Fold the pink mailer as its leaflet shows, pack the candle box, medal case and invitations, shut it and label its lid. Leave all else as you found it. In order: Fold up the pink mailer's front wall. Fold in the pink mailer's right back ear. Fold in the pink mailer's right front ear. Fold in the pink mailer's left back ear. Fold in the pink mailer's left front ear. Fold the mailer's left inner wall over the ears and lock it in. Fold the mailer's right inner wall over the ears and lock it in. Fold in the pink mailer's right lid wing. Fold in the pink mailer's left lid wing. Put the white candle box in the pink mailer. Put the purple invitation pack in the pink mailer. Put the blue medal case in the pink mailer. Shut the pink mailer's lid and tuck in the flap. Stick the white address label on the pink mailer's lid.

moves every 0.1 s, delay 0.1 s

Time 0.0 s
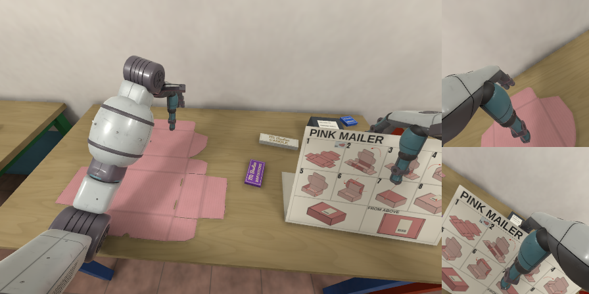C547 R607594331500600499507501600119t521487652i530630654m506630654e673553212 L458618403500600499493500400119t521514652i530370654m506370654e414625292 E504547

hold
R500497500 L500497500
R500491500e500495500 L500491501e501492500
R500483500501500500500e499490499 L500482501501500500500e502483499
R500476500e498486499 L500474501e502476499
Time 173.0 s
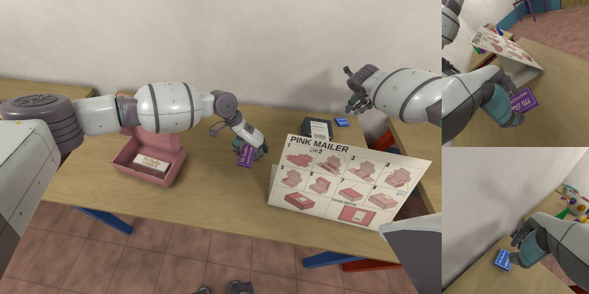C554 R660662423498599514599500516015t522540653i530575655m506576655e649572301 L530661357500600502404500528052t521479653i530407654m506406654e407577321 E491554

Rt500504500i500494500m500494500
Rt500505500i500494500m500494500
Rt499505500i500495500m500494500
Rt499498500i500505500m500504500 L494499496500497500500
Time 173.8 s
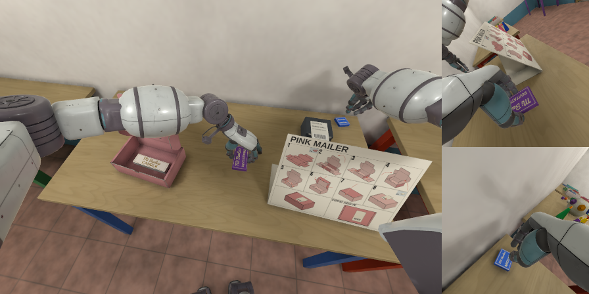C554 R661663423497599513599500516016t521540653i530577655m506576654e649572302 L521660351499600502401499512052t521479653i530407654m506406654e394574315 E491554

R499502501t500489500i500509499m500511500 L452493467499474499500
R501503502499500500500t500489500i500511500m500511500 L454492468499475500500
R501503501499500499500t500488500i500511500m500511500 L453493468499475500500
R500502501t500488500i500511500m500511500 L452494470499475500500
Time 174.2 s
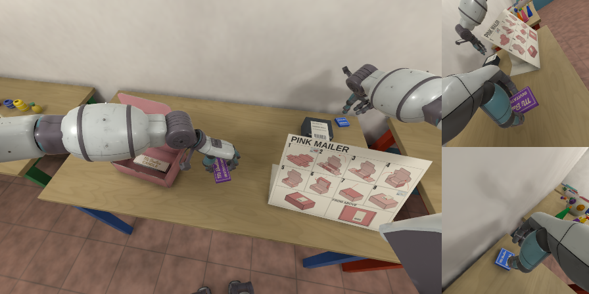C554 R661663424498599512599501515043t521527653i530590655m506590655e648572303 L501656338500600501403500475052t521479653i530407654m506406654e371571298 E491554

R500501501499501500500t500488500i500511500m500511500 L449495476499475500500
R500501501t500491500i500509500m500509500 L446496485499475500500
R500502501499500500500 L443498497499475500500e468495446
R501503501499500499500 L442500508500477500500e474490453
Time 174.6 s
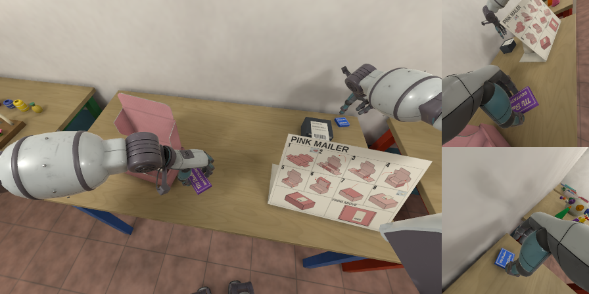C554 R661664424498599511599500514070t521513653i530604655m506604655e647573305 L479654328500600500419500441052t521479653i530407654m506406654e352575273 E491554

R501503502 L442501516500478501500e479488460
R500504502499500500500 L441503519500478501500e483489464
R500503502498500500500 L441502520500479500500
R500502501 L444503521500480500500
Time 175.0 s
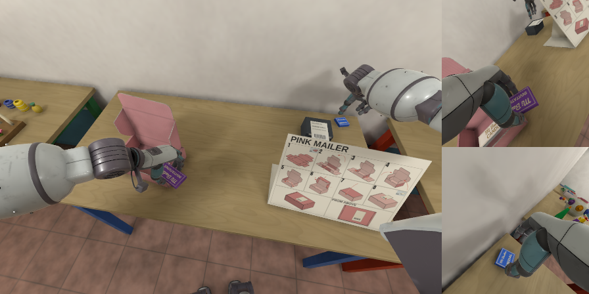C554 R661665425499600510599500515075t521511653i530606655m506606655e646574306 L454654333500600500443500418052t521479653i530407654m506406654e342570255 E491554

R500502501499501500500 L454504529500482501500
R501502501 L470506538501487502500
R501503502499500500500 L489508547501493502500e510507527
R501504502499500499500 L503507546501498502500
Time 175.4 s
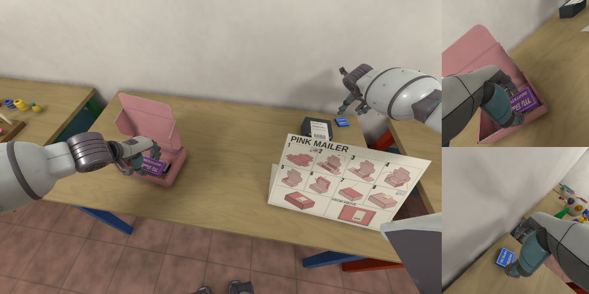C554 R661666426498600508599500514075t521511653i530606655m506606655e644575308 L435656345500600500466500406052t521479653i530407654m506406654e340569249 E491554

L507504528
L504501509
hold
hold
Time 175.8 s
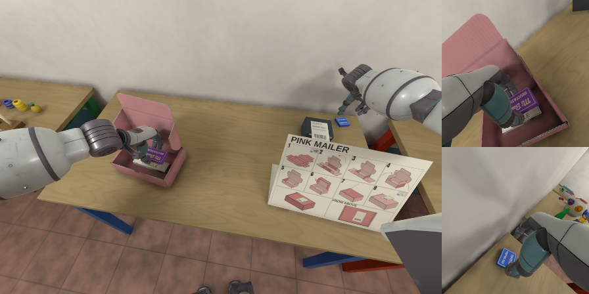C555 R661667425499600507599500514075t521511653i530606655m506606655e643575307 L435658356499600500468499405052t521479653i530407654m506406654e344571257 E491554

hold
hold
R500502501
R500501501
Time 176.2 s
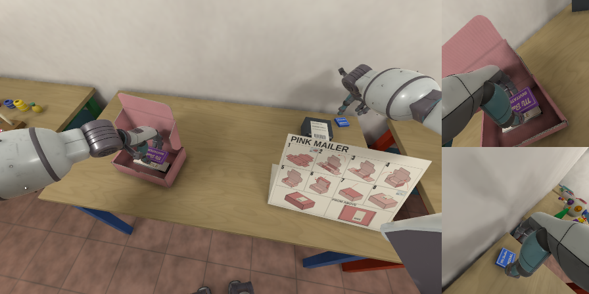C554 R661666426499600507599500514075t521511653i530606655m506606655e644575308 L435658357498600501467500405052t521479653i530407654m506406654e344571258 E491554

R500500500
hold
hold
R500515499 L500516500
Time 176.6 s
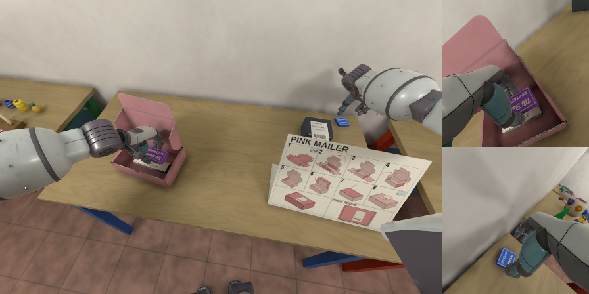C554 R661667426499600507599500514075t521511653i530606655m506606655e643575308 L435658357498600501467500405052t521479653i530407654m506406654e344571258 E491554

R500528499499500501500 L499532500
R500533499 L500539499
R500525502 L500532501
R500523500 L500526500e505510503
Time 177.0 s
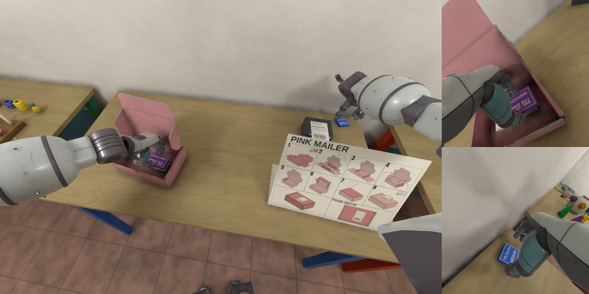C554 R661676425498600506599501514075t521511653i530606655m506606655e640579309 L435668356498600500467500406052t521479653i530407654m506406654e346576258 E491554

R500522499 L499521499
R500513500 L500511500
L500504500
R500505499500500500500
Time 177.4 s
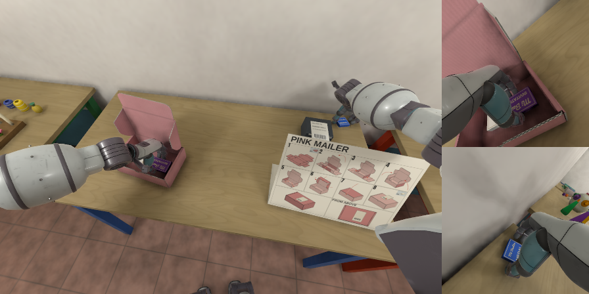C554 R661683426499600506599500513074t521511653i530606655m506605654e637583311 L435677356498600501467500405052t521479653i530407654m506406654e348580259 E491554

hold
Rt500504500i500498500m500499501 Lt501487498i500509499m500504499
R499503500t500507500i500495500m500495501 Lt500496500i500503500m500502500
R499502500 L500501501t500501500i500499500m500499500
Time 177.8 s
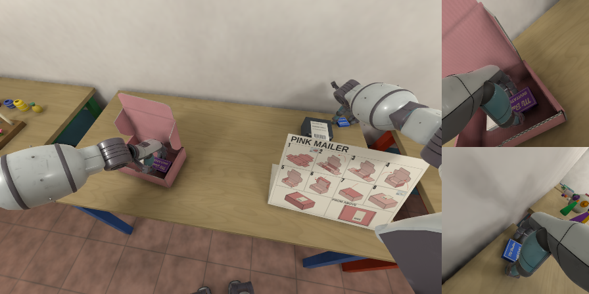C554 R661683426500600506599499513073t521512653i530605655m506605654e637584312 L435677356498600501467500405052t521479653i530407655m506406654e348580259 E491554

Ri500495500
Rt500503500i500495500m500495500 Li500499500m500499500
Rt500503500i500495500 Lt500501500m500499500
Rt500503500i500495500m500495500 Lt500503500i500497500m500497500
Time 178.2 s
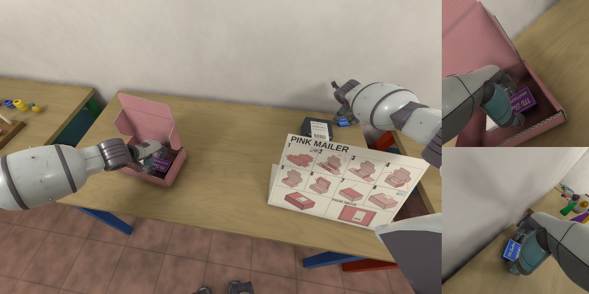C554 R661683425500600506599499514062t521518653i530598655m506602654e637583311 L435678356498600501467500405056t521481653i530405655m506405655e347580259 E491554

Rt500504500i500495500m500495500 Lt500506500i500493500m500493500
Ri500495500 L501500501t500506500i500492500m500493500
Rt500504500i500495500m500495500
Rt500499500i500501500 L500499501t501501500
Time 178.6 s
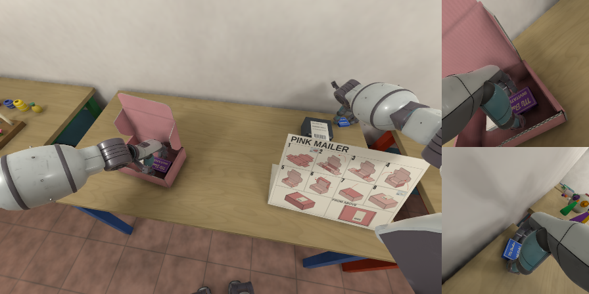C554 R661683425500600506599500513056t521520654i530593655m506599654e637583311 L435678356498600501467500405069t521487653i530398655m506398655e347580259 E491554

Ri500501500m499496501 L500499501
Rm499496501 Li499500500
Rm500495501
Rm500495500
Rm500494500 L500488500
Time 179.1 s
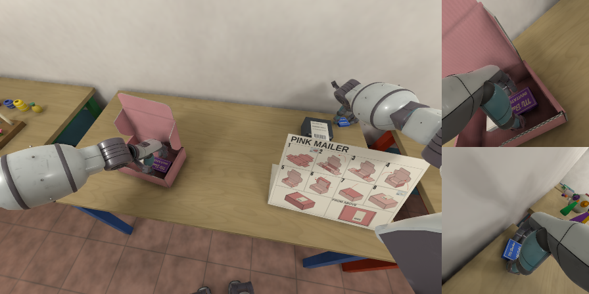C554 R661683425500600506599499514056t521519654i530594655m506596655e637583311 L435677357498600501467500405070t522487653i530396655m506397654e348580259 E491554

Rm500494500 L500467500499500499500
R499503500 L495453495
Rt501504500i500497500m500499500 L487454486499500499500
Rt501512499i500493499m500499499 L474464476e480469468
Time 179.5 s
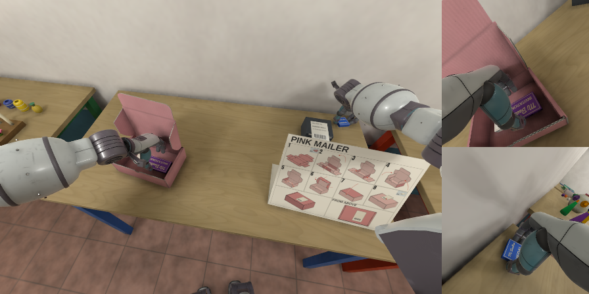C554 R662683425500600506599499513054t521518654i530594655m506592655e637583311 L435666356499600500467500405070t522487653i529396655m506397654e345574257 E491554

Rt501518497i500489498m500497499 L461475470e479468456
Rt501518497i500489498m500494499 L451484476500500499500e481470452
Rt501518497i500488498m500492499 L444488491501500499500e486474459
R499498500 L440490506501500499500e491478470
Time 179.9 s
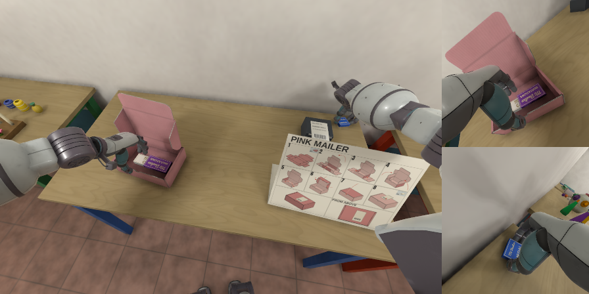C554 R661683426499600506599500514049t521522653i530592655m506593654e637583311 L420654346500600501467501405070t522487653i529397655m506397654e337562240 E491554

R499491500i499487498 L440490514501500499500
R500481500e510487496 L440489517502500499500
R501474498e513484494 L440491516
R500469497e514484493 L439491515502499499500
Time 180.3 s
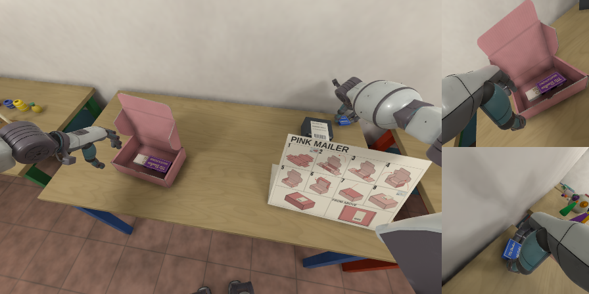C554 R661679425499600507599500513049t521522653i530591655m506591654e639581310 L395649349501600503467504406070t522487653i529397655m506397654e333554229 E491554

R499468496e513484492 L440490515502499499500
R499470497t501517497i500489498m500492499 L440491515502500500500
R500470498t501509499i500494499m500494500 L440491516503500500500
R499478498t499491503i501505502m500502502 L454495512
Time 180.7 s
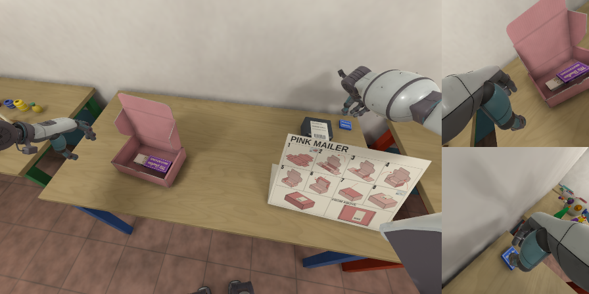C554 R661666425499600507599500513022t522539651i529579653m506584653e645574307 L369645357503600506468507406070t522487653i529397655m506397654e333551227 E491554

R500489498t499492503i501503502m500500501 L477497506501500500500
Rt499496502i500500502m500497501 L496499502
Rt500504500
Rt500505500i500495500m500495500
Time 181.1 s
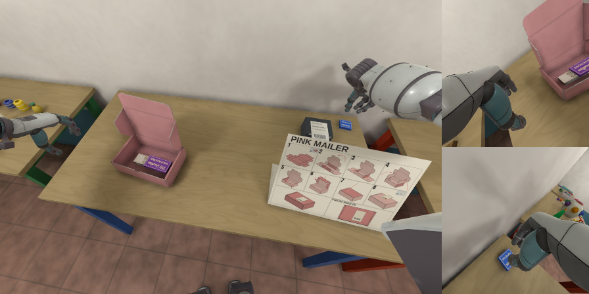C554 R661660423499600506599500514027t522534653i530580655m506583654e647572305 L357644360503600508468509406070t522487653i529397655m506397654e333551226 E491554

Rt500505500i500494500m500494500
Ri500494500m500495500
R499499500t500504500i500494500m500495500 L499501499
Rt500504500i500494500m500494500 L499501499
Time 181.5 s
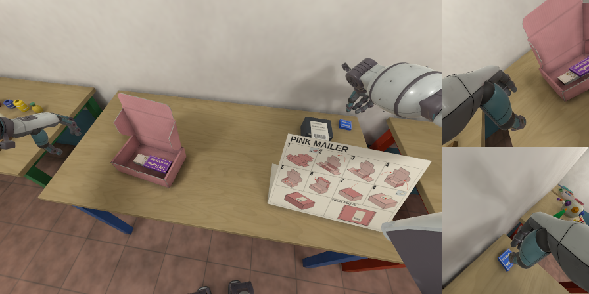C554 R661660424499600506599500514014t522540653i530573655m506575655e647572305 L357643360503600508468509406070t522487653i529397655m506397654e333551226 E491554

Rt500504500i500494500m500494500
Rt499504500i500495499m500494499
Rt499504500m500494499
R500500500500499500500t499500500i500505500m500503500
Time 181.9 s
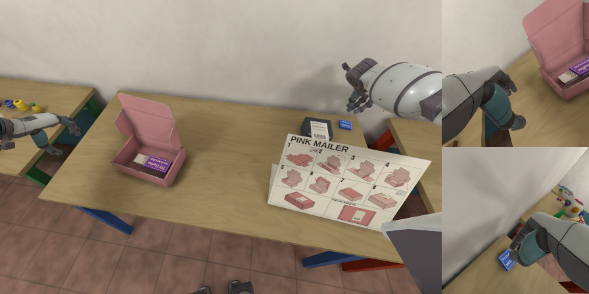C554 R661660424499600506599500514002t522545653i530566655m506568655e647572305 L356643360503600508468509406070t522487653i529397655m506397654e333551226 E491554

R500501499500493500500t500495500i500510500m500508500
R501503498500487499500t500491500i500513500m500512500
R502504496499484499500t500489500i500512500m500512500
R502504496499483499500t500489500i500512500m500511500
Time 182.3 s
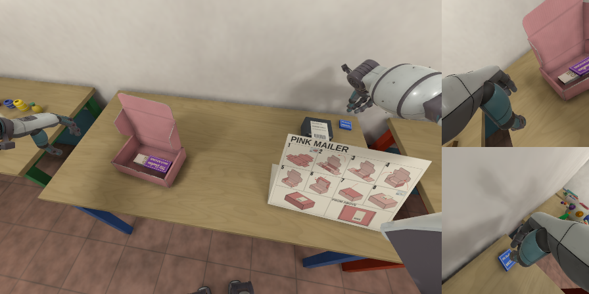C554 R661660423499600506597500523012t521542653i530574654m506574654e649571303 L357644360503600508468509406070t522487653i529397655m506397654e333551226 E491554

R501504497500483499500t500489500i500511500m500511500
R501504498500483500500t500489500i500511500m500511500
R501504497499483500500t500488500i500511500m500511500
R502503497499483499500t500488500i500511500m500511500
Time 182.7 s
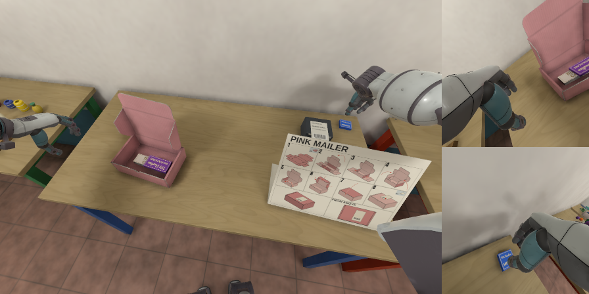C554 R661662422499600505589499546040t521528653i530589654m506588654e653570298 L357644360503600508468509406070t522487653i529397655m506397654e333551226 E491554

R501504497500483499500t500488500i500511500m500511500e509492490
R502504497500483500500
R502503498500483500500
R502503498500483500500
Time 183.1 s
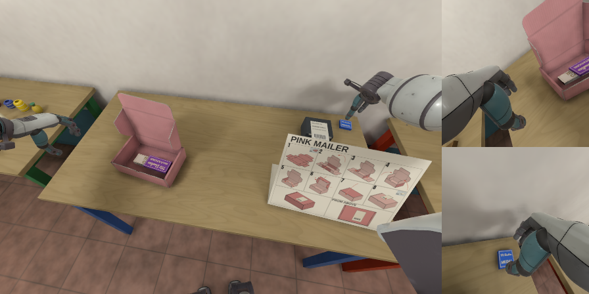C554 R662664421499600503574498567067t521514653i530602654m506602654e657567293 L357644360503600508468509406070t522487653i529397655m506397654e333551226 E491554

R501503497500483499500
R501504497500484499500
R501504497499484499500
R502504497499483500500
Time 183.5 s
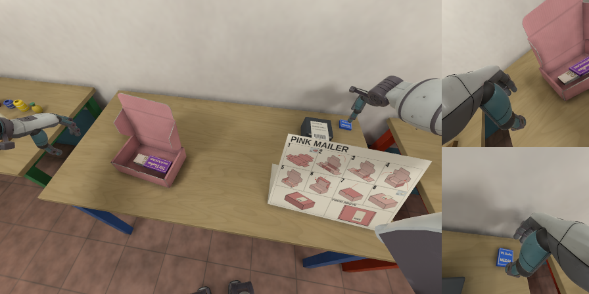C554 R662665420500600503555498583069t521513653i530603654m506603654e659565290 L357643360503600508468509406070t522487653i529397655m506397654e333551226 E491554

R501504497499483500500
R501504497500484500500
R501502499500490500500
hold
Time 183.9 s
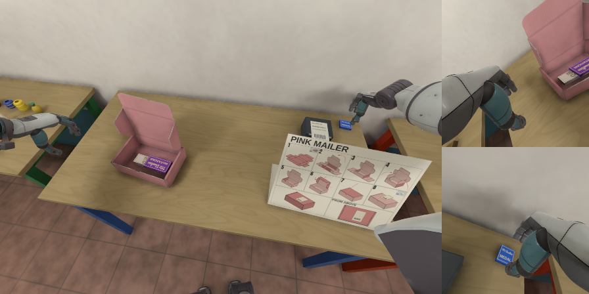C554 R662667418500600501533499594069t521513653i530603654m506603654e660564288 L357643360503600508468509406070t522487653i529397655m506397654e333551226 E491554

hold
hold
R500515503
R501529506
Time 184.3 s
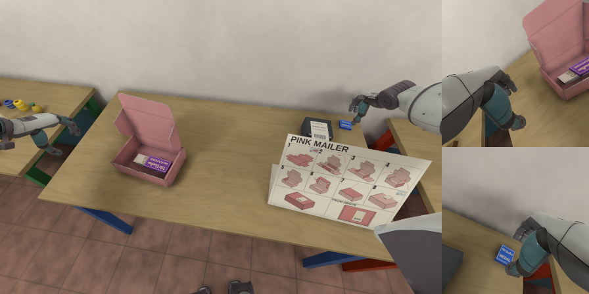C554 R663667418500600501530499595069t521513653i530603654m506603654e660564288 L357643360503600508468509406070t522487653i529397655m506397654e333551226 E491554

R500534506
R501527505e490512511
R500523502e492509509
R500519500
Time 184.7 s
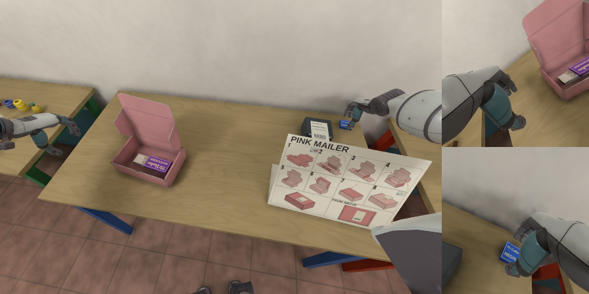C554 R663679420500600501530499595070t521513653i530603654m506603654e656571292 L357643359503600508468508406070t522487653i529397655m506397654e333551226 E491554

R499512499
hold
Rt501500500
Rt501500500
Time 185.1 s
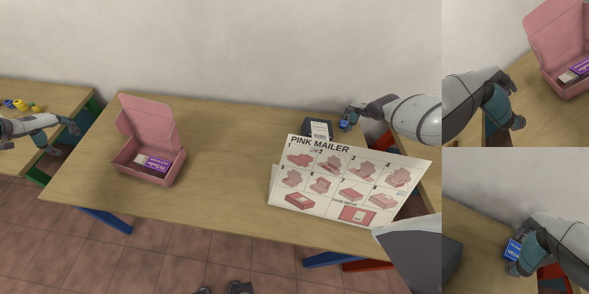C554 R663683421500600501531499595070t521513653i530603654m506603654e654573295 L357643359503600508468509406070t522487653i529397655m506397654e333551226 E491554

Rt501504500i500498500m500499500
R500502500t500506500i500495500m500495500
R500501500i500495500
Ri500495500m500495500
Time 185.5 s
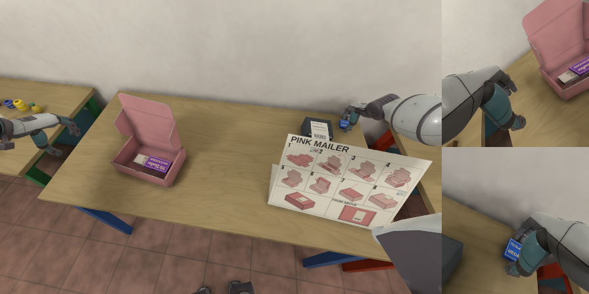C554 R663683420500600501531499595065t521514653i530600654m506600654e654573295 L357643359503600508468509406070t522487653i529397655m506397654e333551226 E491554

Rt500505500i500495500m500495500
Ri500495500m500495500
Rt500504500i500495500m500496500 L500500500
Rt500505500i500496500m500496500
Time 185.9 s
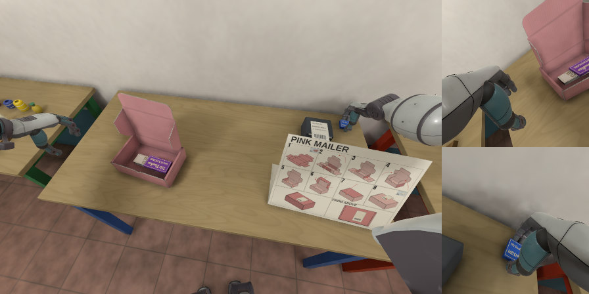C554 R663683420500600501530499595056t521518653i530594654m506594654e654573294 L357643359503600508468509406070t522487653i529397655m506397654e333551226 E491554

Ri500496500m500496500
Rt501500500i500501500m500496500
Rt501504500i500499500m500501500
Rt501509499i500496499m500500499
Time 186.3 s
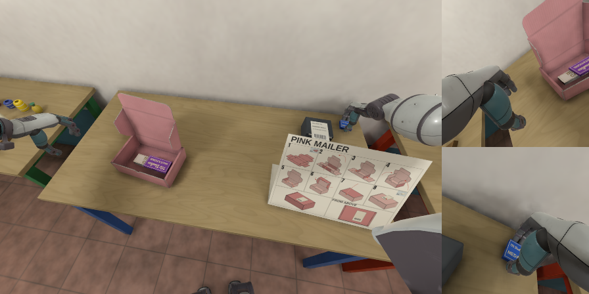C554 R663683420500600501531499595053t521518653i530592654m506591654e654573294 L357643359503600508468509406070t522487653i529397655m506397654e333551226 E491554

Rt501515498i500492499m500498499
Rm500496499
Rt501514499i500491499m500495500
R501499500
R501493500m500495499
